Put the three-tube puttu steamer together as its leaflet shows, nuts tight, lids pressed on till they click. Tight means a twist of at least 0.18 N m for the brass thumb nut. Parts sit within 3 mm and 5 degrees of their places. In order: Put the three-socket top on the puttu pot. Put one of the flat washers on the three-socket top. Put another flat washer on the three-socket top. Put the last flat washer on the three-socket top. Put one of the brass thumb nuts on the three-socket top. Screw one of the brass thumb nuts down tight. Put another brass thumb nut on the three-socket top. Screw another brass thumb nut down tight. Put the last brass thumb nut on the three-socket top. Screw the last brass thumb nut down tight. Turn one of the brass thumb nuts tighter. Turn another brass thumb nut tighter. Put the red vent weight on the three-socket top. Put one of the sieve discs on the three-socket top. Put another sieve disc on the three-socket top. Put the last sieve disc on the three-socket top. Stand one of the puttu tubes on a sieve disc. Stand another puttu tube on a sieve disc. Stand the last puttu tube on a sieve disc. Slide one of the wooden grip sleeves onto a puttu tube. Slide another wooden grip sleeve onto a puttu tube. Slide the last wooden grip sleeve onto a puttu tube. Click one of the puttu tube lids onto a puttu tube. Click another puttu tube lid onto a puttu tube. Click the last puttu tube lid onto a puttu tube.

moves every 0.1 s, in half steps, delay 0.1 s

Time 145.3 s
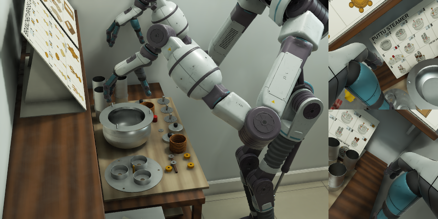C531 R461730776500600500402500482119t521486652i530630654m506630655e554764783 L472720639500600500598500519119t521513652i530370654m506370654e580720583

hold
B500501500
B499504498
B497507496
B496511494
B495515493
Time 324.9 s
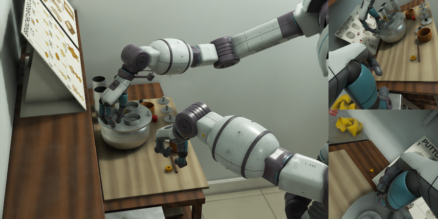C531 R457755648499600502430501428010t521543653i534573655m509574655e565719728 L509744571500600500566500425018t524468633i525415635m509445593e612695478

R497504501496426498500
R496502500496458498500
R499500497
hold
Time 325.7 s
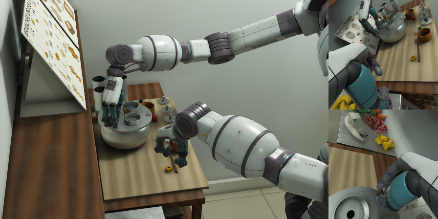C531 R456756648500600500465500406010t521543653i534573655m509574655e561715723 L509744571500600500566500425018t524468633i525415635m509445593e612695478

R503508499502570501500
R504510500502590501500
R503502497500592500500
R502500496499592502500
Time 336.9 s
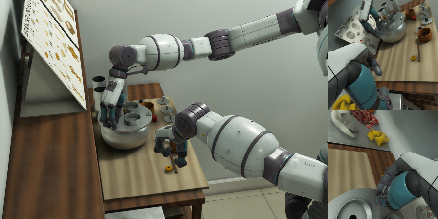C531 R456758648501600501441501419010t521543653i534573655m509574655e564715731 L509744571500600500566500425018t524468633i525415635m509445593e612695478

R503498497499586502500
R502502495501588503500
R501502494502592501500e504526473
R499500493502598501500
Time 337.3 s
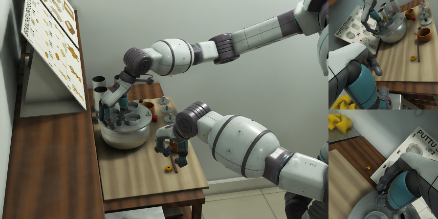C531 R457758648501600500406501466010t521543653i534573655m509574655e567721730 L509744571500600500566500425018t524468633i525415635m509445593e612695478

R498496495504606502500
R499492493504616502500
R501488494504586500500
R502490495504508500500e492492490
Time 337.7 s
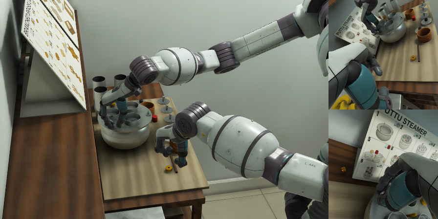C531 R457757648500600498408501539010t521543653i534573655m509573654e565725714 L509744571500600500566500425018t524468633i525415635m509445593e611695478

R499490502504440500500e508490554
R500494509502406501500e518494576
R501496507499396502500e517490574
R500498504497396501500
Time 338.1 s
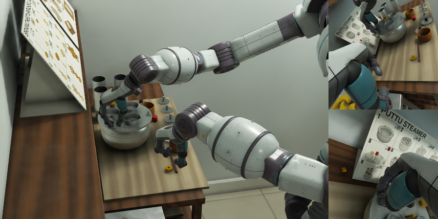C531 R457755648501600501400501501010t521543653i534573655m509574654e567723725 L509744571500600500566500425018t524468633i525415635m509445593e612695478

R497498501496402500500
R497498501496408498500
R497500503496410498500
R497502503496412500500
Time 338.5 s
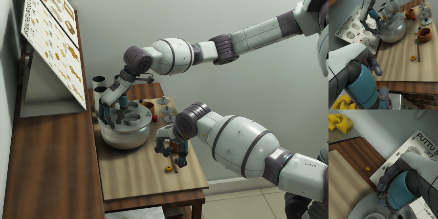C531 R457755648500600502421501439010t521543653i534573655m509574654e565717732 L509744571500600500566500425018t524468633i525415635m509445593e612695478

R497506503496412500500
R497504501496428498500
R496498498496460498500
hold
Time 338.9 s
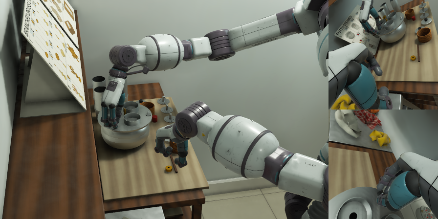C531 R456756649499600501464500407010t521543653i534573655m509574654e560712726 L509744571500600500566500425018t524468633i525415635m509445593e611695478

hold
hold
R500500500
hold
